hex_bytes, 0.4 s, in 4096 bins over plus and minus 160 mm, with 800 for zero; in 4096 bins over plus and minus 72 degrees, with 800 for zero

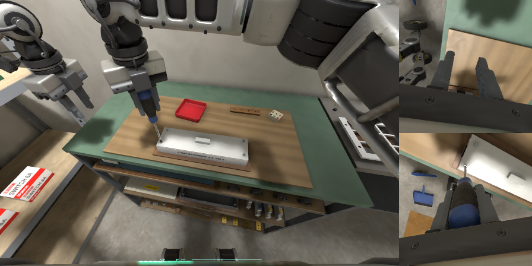R -128 244 286, 0 100 0, 89 -1 46, 29. L -339 282 324, 0 100 0, 19 0 98, 33. Base. Head 0 50. Camera 451, 0 77 64, 100 0 0

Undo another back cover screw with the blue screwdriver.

7F28027977FB7FB9A6FFF800800800800800800B3A800800800800800
